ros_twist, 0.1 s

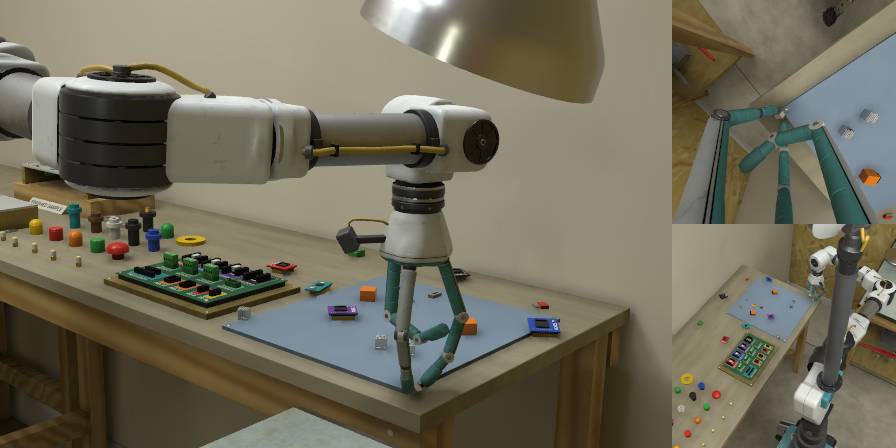R 344 -649 13, 0 0 -100, 90 43 0, 40, tips 0 -18 200, -38 -22 123, -15 9 200. Base. Camera -448 -1244 418, 72 66 -22, 67 -74 2

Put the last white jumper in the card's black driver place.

twist: {linear: {x: 0.000, y: -0.003, z: -0.005}, angular: {x: 0.00, y: 0.00, z: 0.00}}
gripper: {position: 0.041}
thumb: {thumb_x: 0.000, thumb_y: 0.000, thumb_z: 0.000}
index: {index_x: 0.000, index_y: 0.000, index_z: 0.000}
middle: {middle_x: 0.000, middle_y: 0.000, middle_z: 0.000}
cmd_vel: {linear: {x: 0.000, y: 0.000}, angular: {z: 0.00}}
